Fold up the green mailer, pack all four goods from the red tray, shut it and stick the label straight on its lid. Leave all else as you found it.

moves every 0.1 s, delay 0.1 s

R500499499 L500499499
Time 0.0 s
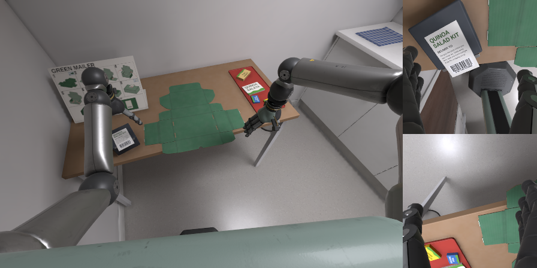C555 R568655366499600500400499492126t500425645i523574647m500574647r477574647e606553310 L409645368500600500600500508126t500576645i523426647m500426647r477426647e426616284 E495554

E505497
E516492
R499499498 E523489
hold
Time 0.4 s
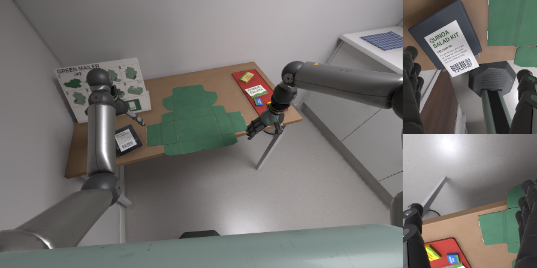C554 R574655362499600500400499497126t500425645i523574647m500574647r477574647e610554304 L416645371500600500600500503126t500576645i523426647m500426647r477426647e429617287 E498553

hold
hold
hold
hold
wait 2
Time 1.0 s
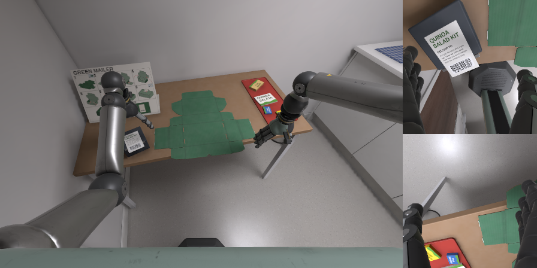C553 R579655359499600500400499500126t500425645i523574647m500574647r477574647e612554300 L421645374500600500600500500126t500576645i523426647m500426647r477426647e431617289 E500552

hold
B503494503
B508484508
B514472515
B519463519
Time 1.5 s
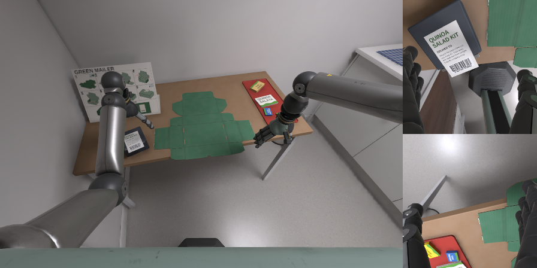C552 R580655360500600500400500500126t500425645i523574647m500574647r477574647e614554301 L422645375500600500600500500126t500576645i523426647m500426647r477426647e433617290 E500552

B525454523
L503499500 B528449526
B530445529
B530445530
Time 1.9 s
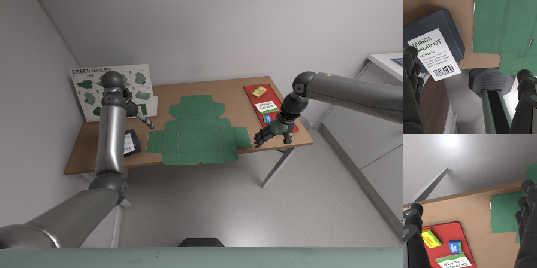C553 R579656359499600500400499500126t500425645i523574647m500574647r477574647e612554300 L421645374499600500600501500126t500576645i523426647m500426647r477426647e431617289 E500552

B529445529
B528448528
B525454525
B520462520
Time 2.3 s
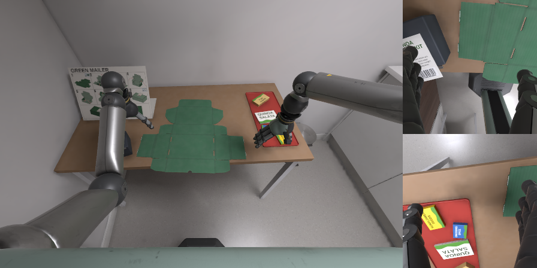C553 R578656359499600500400499500126t500425645i523574647m500574647r477574647e611554299 L420645374499600500600501500126t500576645i523426647m500426647r477426647e430617289 E500552

B515470515
B509482510
B504493504
hold
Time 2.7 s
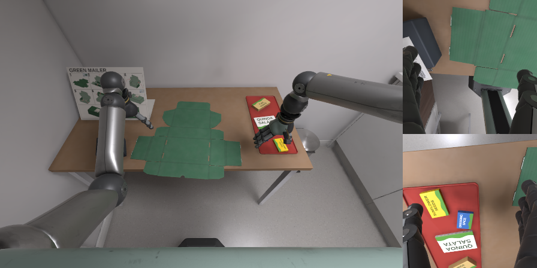C553 R578656359499600500400499500126t500425645i523574647m500574647r477574647e611554299 L420645373499600500600501500126t500576645i523426647m500426647r477426647e429617288 E500552

hold
hold
hold
hold
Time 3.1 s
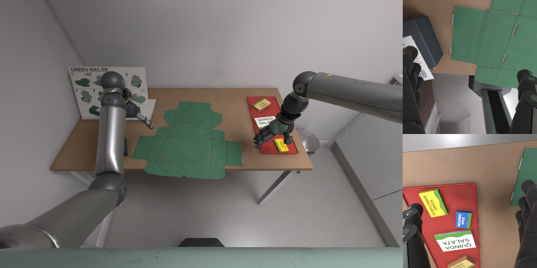C553 R579655359499600500400499500126t500425645i523574647m500574647r477574647e613554300 L421645374500600500600500500126t500576645i523426647m500426647r477426647e431617289 E500552

hold
hold
hold
hold
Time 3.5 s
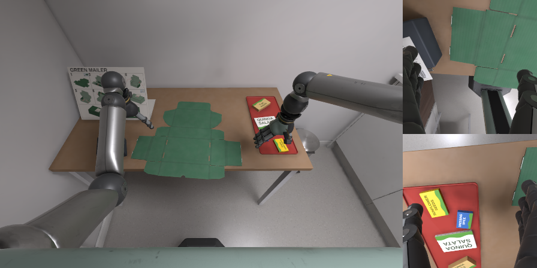C553 R579655359499600500400499500126t500425645i523574647m500574647r477574647e612554300 L421645374499600500600501500126t500576645i523426647m500426647r477426647e431617289 E500552

Lt500504498i500495498m500495498r500495498
Lt500514492i500486493m500486493r500486493
Lt500522484i500479487m500479487r500479487
Lt500522482i500480487m500480487r500480487
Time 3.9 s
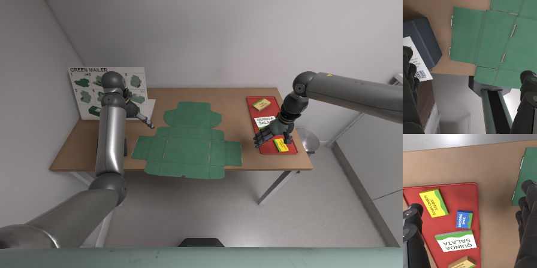C553 R579655359499600500400499500126t500425645i523574647m500574647r477574647e612554300 L421645374499600500600501500126t500586639i523414641m500414641r477414641e431617289 E500552

Lt500517486i500484488m500484488r500484488
Lt500510491
hold
hold
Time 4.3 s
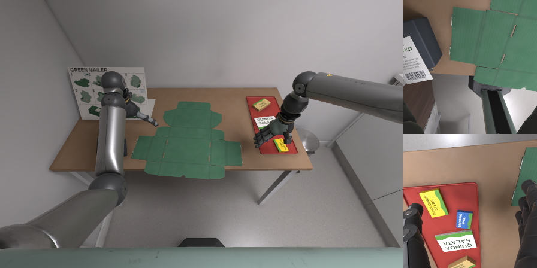C553 R579655359499600500400499500126t500425645i523574647m500574647r477574647e612554300 L421645374500600500600500500126t500602625i523398629m500398629r477398629e431617289 E500552

hold
Rt500495498i500505498m500505498r500505498
Rt500486491i500515492m500515492r500515492
Rt500478484i500523486m500523486r500523486
Rt500478482i500523484m500523484r500523484
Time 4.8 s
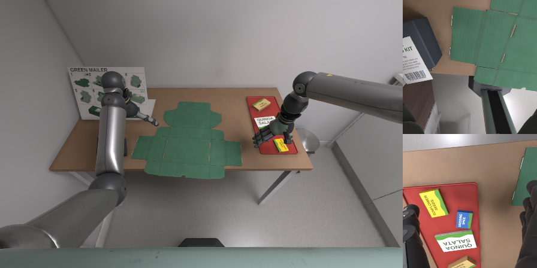C553 R579655359499600500400499500126t500414639i523587640m500587640r477587640e612554300 L421645374500600500600500500126t500602625i523398629m500398629r477398629e431617289 E500552

Rt500483486i500516488m500516488r500516488
hold
hold
hold
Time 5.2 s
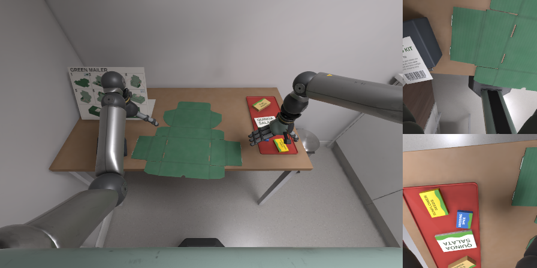C553 R579655359499600500400499500126t500398626i523602629m500602629r477602629e612554300 L421645374500600500600500500126t500602625i523398629m500398629r477398629e431617289 E500552

R489494498
R479489498501501501500
R474486499502501501500
R475486498502501501500
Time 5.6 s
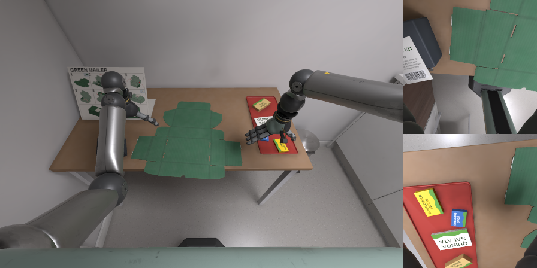C553 R572652359498600501400498501126t500398625i523602629m500602629r477602629e611553301 L421645374499600500600501500126t500602625i523398629m500398629r477398629e431617289 E500552

R475486498
R475486499501500501500e489491509
R475486499501500502500e490485509
R475486498501501502500
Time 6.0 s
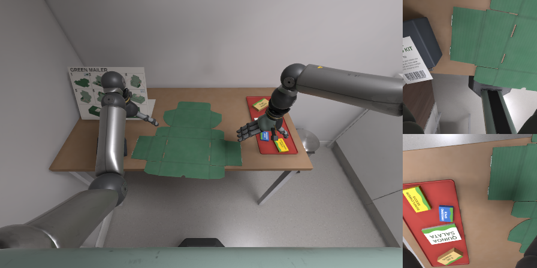C553 R561646359497600503400496502126t500398625i523602629m500602629r477602629e608549303 L421645374499600500600501500126t500602625i523398629m500398629r477398629e431617289 E500552

R475486498501501501500
R475487498502501501500
R476487499e487490508
R475487498501500501500e487484508 L500499499
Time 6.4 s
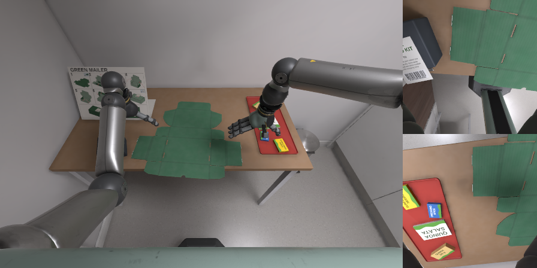C553 R551641359495600505400495503126t500398625i523602629m500602629r477602629e604546306 L421645374500600500600500500126t500602625i523398629m500398629r477398629e431617289 E500552

R475486498501501501500e486487508
R476487498501501501500
R476487498501501502500
R476486498502501502500
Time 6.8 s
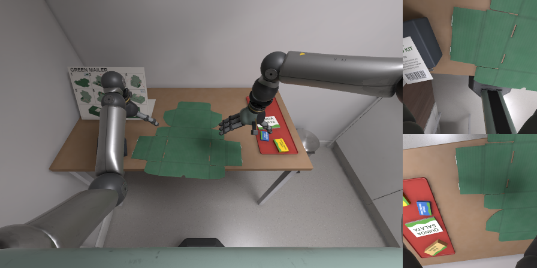C553 R540635359493600507400493504126t500398625i523602629m500602629r477602629e599542309 L421645374500600500600500500126t500602625i523398629m500398629r477398629e431617289 E500552

R476486498
R475487498501500501500e482490508
R475487499501501501500e481483507
R476487498502501501500
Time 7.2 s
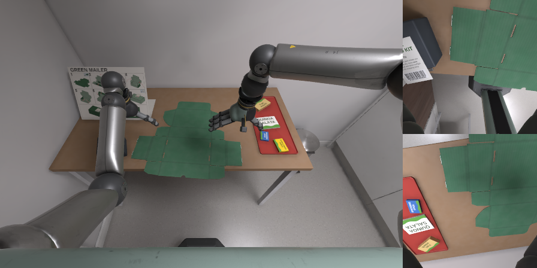C553 R530630358492599509401491505126t500398625i523602629m500602629r477602629e593537311 L421645374500600500600500500126t500602625i523398629m500398629r477398629e431617289 E500552

R476486498
R476486498501500501500
R476486499501501502500
R476487498502501502500
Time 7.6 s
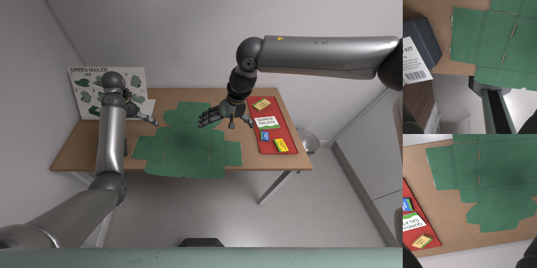C553 R519624358490599511401490506126t500398625i523602629m500602629r477602629e587534314 L421645374500600500600500500126t500602625i523398629m500398629r477398629e431617289 E500552

R477487498
R475487498501500501500e480492505
R475487498501501501500e480487503
R476487498502501501500e480485502
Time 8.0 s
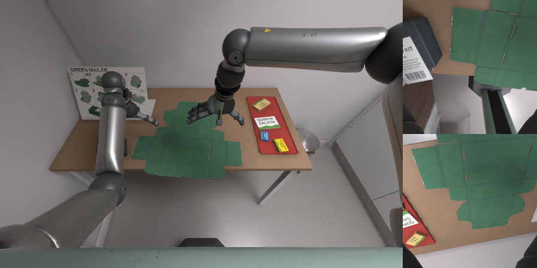C553 R508619358489599513401488507126t500398625i523602629m500602629r477602629e580530315 L421645374500600500600500500126t500602625i523398629m500398629r477398629e431617289 E500552

R476486498502501502500e481488502
R478487498
R487492498
hold
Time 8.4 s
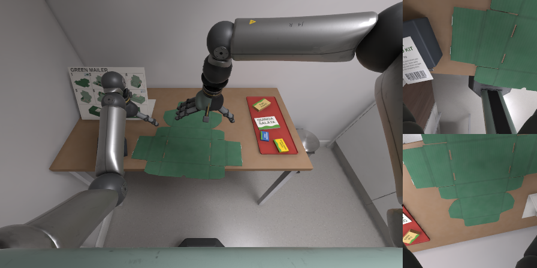C553 R500614358488598515401486508126t500398625i523602629m500602629r477602629e573527316 L421645374500600500600500500126t500602625i523398629m500398629r477398629e432617289 E500552

hold
hold
hold
hold
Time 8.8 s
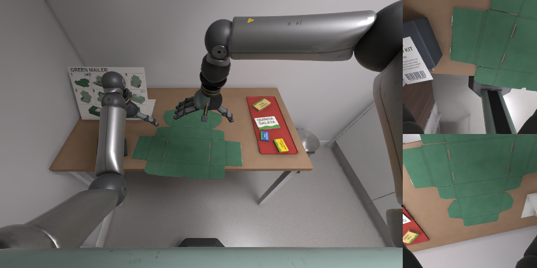C553 R499614358487598515401486508126t500398625i523602629m500602629r477602629e573527316 L421645374500600500600500500126t500602625i523398629m500398629r477398629e431617289 E500552

R501499498
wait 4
L500498499500500501500
L500495500501501502500
L499493501502502504500
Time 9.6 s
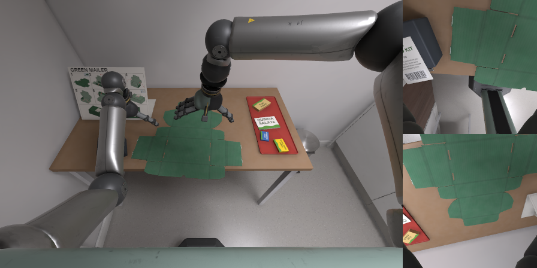C553 R500614357487598515401486508126t500398625i523602629m500602629r477602629e574527316 L421645374499600500600501500126t500602625i523398629m500398629r477398629e431617289 E500552

L499491502502503506500
L499489502502504507500
L500486502503505508500
L500485502504506510500
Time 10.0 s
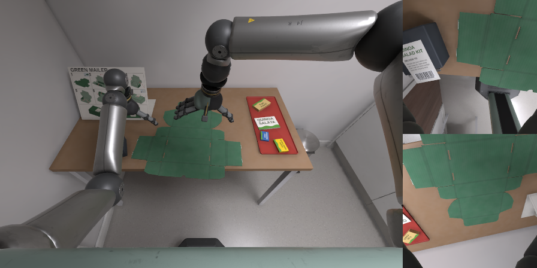C553 R500614357487598515401486508126t500398625i523602629m500602629r477602629e574527316 L420641375490599503599510495126t500602625i523398629m500398629r477398629e428617289 E500552

L501484502504507512500
L503483502504507513500
L505483502504508514500
L506484500504509514500
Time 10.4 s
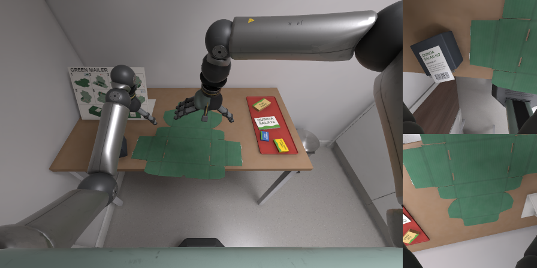C553 R500614357487598515401486508126t500398625i523602629m500602629r477602629e574527316 L421634377472595511595529486126t500602625i523398629m500398629r477398629e422616289 E500552

L508485498504511515500
L510487497504512516500
L513488498504514518500
L515488504505519519500
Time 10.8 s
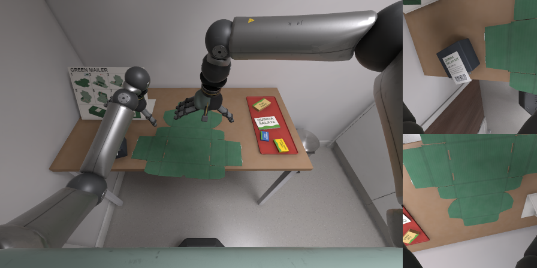C553 R500614357487598515401486508126t500398625i523602629m500602629r477602629e574527316 L424629377454586523581551473126t500602625i523398629m500398629r477398629e415614288 E500552

L520485516506528520500
L526483530507538521500
L532483537505544521500
L535487535502545520500
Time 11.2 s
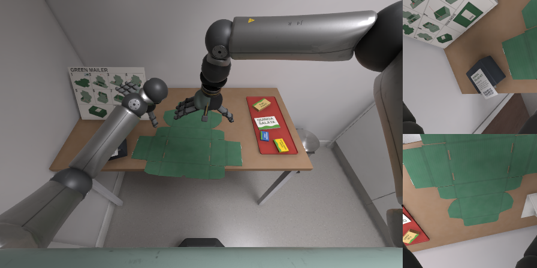C553 R500614358487598515401486508126t500398625i523602629m500602629r477602629e573527316 L433622387448566555542575449126t500602625i523398629m500398629r477398629e405606292 E500552

L536494528499545520500
L535502519496545521500
L533508510493545522500e480473509
L529509503491545523500e481469509
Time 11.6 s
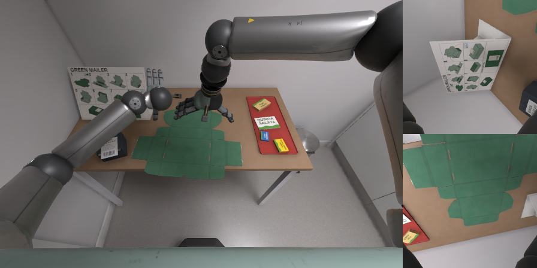C553 R500614357488598515401486508126t500398625i523602629m500602629r477602629e574527316 L449621398475556579478576439126t500602625i523398629m500398629r477398629e396594296 E500552

L524499499490546525500e483465510
L521481498492546527500e485459512
L518464498495545528500e490456514
L514453495498544528500e491453512
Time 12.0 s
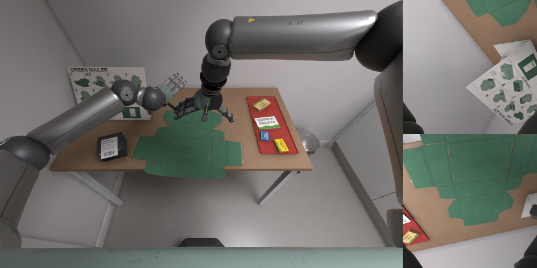C553 R500614357488598515401486508126t500398625i523602629m500602629r477602629e574527316 L460619398506562578418548468126t500602625i523398629m500398629r477398629e389578301 E500552

L509451490499541528500e491454509
L504451485499539527500e495455507
L498454480498537527500e494455504
L493457475498536526500e493454500
